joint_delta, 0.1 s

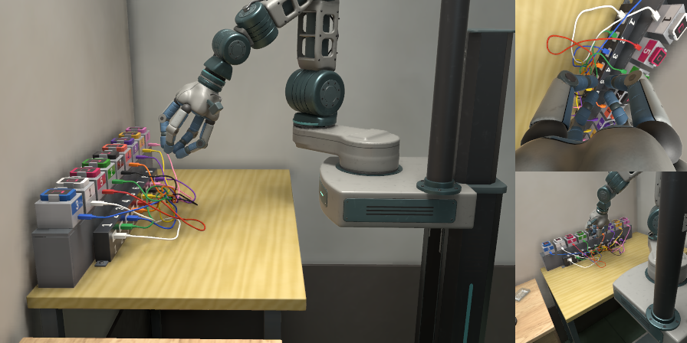R joints 41 -80 -10 138 15 23 47, 515 56 198, 51 10 -85, 83 -33 45, 22, tips 0 -20 158, 21 0 157, 0 20 157, -20 0 157. Torso joints 593. Base. Camera 267 1257 479, 4 -96 -27, -100 -5 0

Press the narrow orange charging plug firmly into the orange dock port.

R564438548490540435577499t500500500i501500499m500500500r499500499 B500500500
